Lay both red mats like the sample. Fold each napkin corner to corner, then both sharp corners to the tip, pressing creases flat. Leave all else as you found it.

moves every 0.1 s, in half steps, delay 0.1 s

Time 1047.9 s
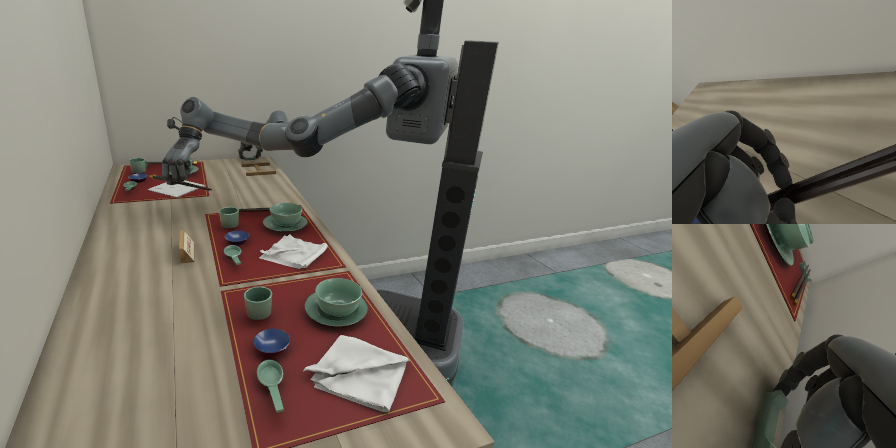C525 R408627698476587544405489470031t517512624i526576625m506544573r487541564e530571682 L389606537500600500523500597003t517469608i525445609m506455564r486457556e482566536

R500476500m500500497r500500497
R502470499m500500497
R502472499m500500497r500500497e505490518
R501482502e502490513
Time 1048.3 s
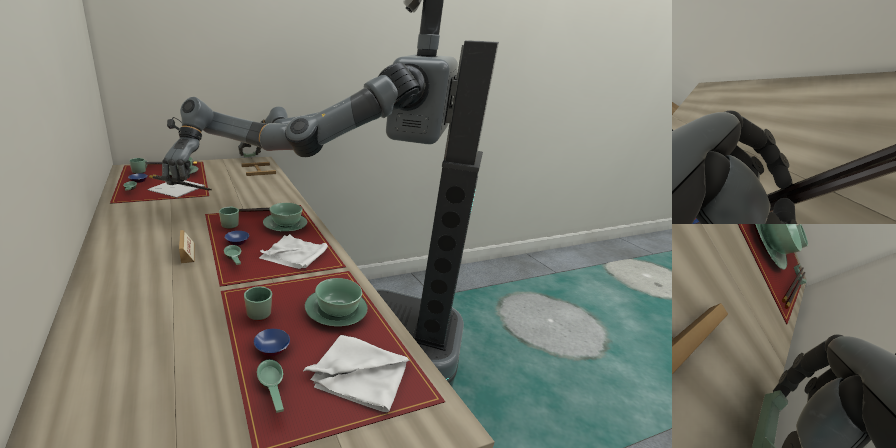C525 R409623698476587544405488470031t516512623i526575625m506544569r487541561e531570684 L389606537500600500523500597003t517469608i525445609m506455564r486457556e482566536

Rm500500497r500501497e500496504
hold
hold
Rt502512499m500500497r500501498
hold
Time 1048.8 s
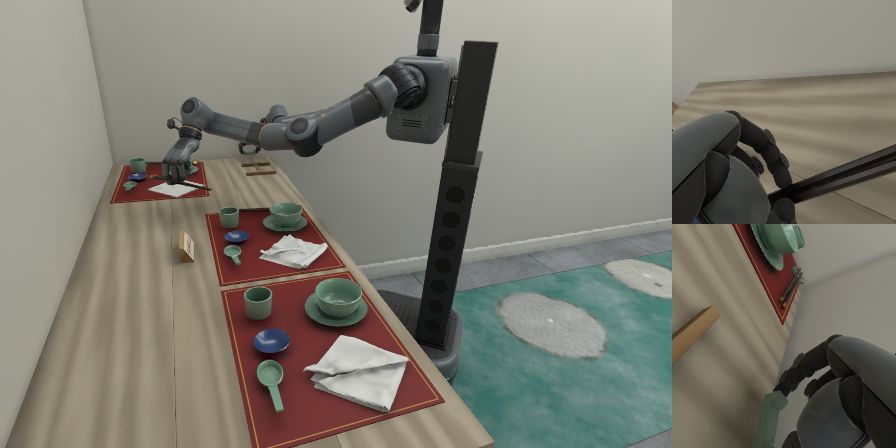C525 R408621698476587544405489470031t516512623i526575625m506544566r487542558e531569686 L389606537500600500523500597003t517469608i525445609m506455564r486457556e482566536

hold
hold
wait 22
R502492486496498497500 L500494500
R506482468493494495500 L500488500
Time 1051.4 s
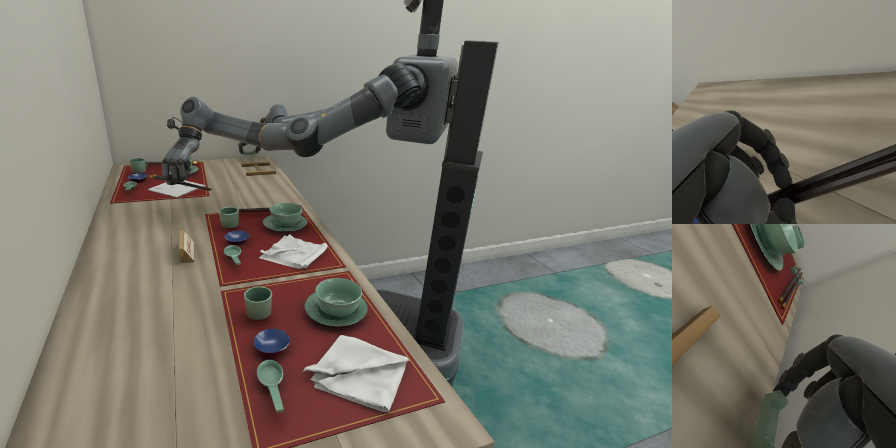C525 R408621698476587544405489470031t516513623i526575625m506544563r486542556e531569686 L389606537500600500523500597003t517469608i525445609m506455564r486457556e482566536

R510476441486488489500 L500484500
R514474417479482486500 L502484499
R515472402476480483500
R516474400475478481500
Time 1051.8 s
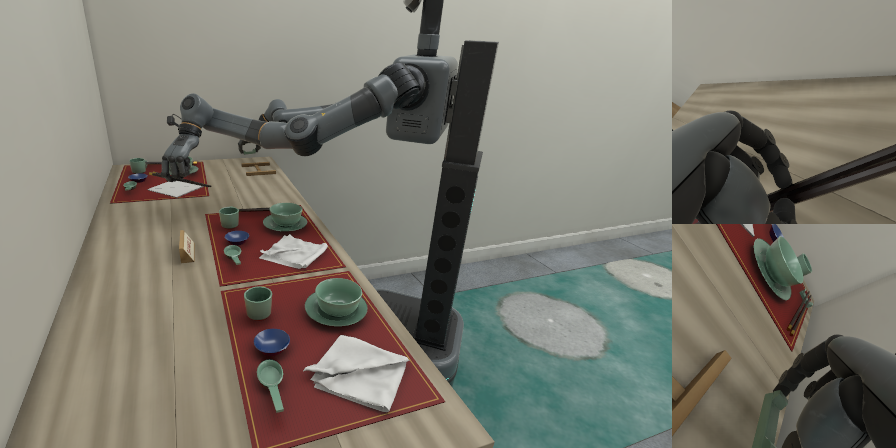C525 R411617686479592533407492463031t516513623i526575625m506544563r486542556e532568688 L389603538500600500523500597003t517469608i525445609m506455564r486457556e482566536

R515474398475478481500
R515474398474478480500
R515476398476478479500
R514476403478480480500
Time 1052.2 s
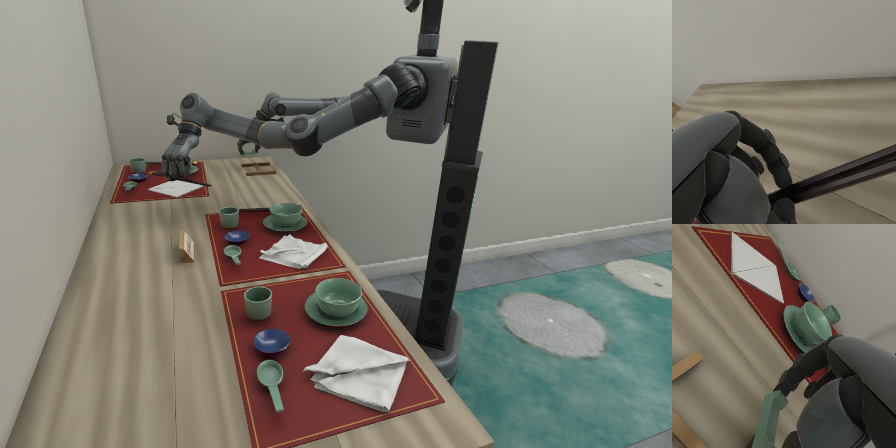C525 R415612664489598513414497450031t516513623i526575625m506544563r486542556e529565686 L389603537500600500523500597003t517469608i525445609m506455564r486457556e482566536

R510482427484484486500
R506488454488490490500
R503494479
R502498495
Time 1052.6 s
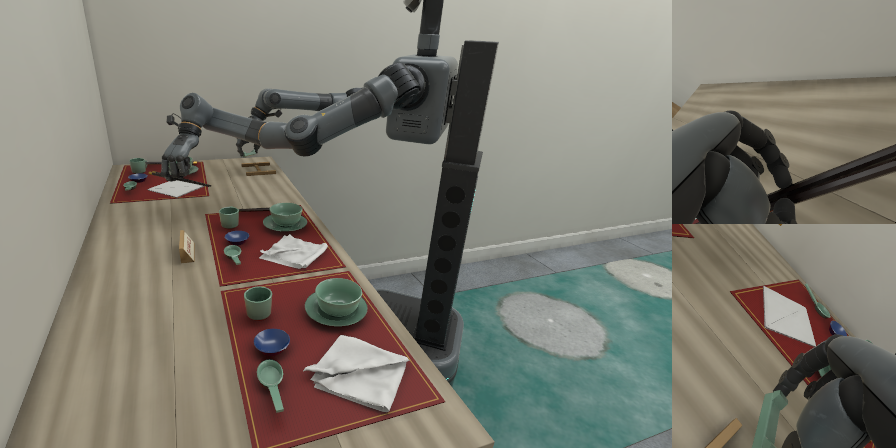C525 R418608647499600501420500440031t516513623i526575625m506544563r486542556e524562681 L389603537500600500523500597003t517469608i525445609m506455564r486457556e482566536

hold
hold
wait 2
L499498503
hold
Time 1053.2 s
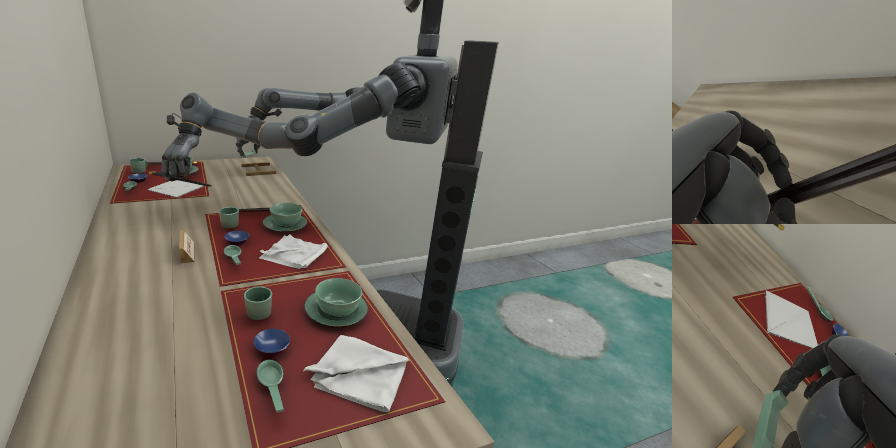C525 R418608646500600500420500439031t516513623i526575625m506544563r486542556e524562681 L389603537500600500523500597003t517469608i525445609m506455564r486457556e482566536

hold
hold
hold
B499500505
B497500515
